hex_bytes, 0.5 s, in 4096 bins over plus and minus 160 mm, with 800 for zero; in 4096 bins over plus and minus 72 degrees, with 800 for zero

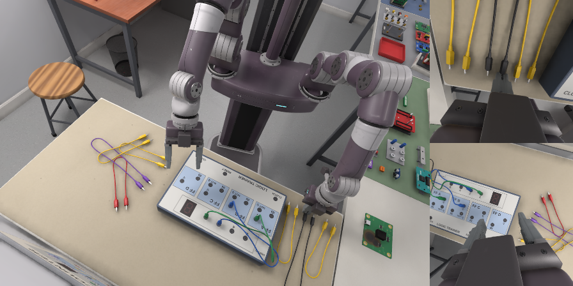R -13 617 334, 2 89 -46, -100 0 -5, 72. L 425 787 272, 0 100 1, -91 0 42, 3. Base. Camera 806, 10 83 55, 99 -12 0

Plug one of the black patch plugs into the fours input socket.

AA62D6A6682B8987B30AB8737D932D7E89467EEFF2800800800
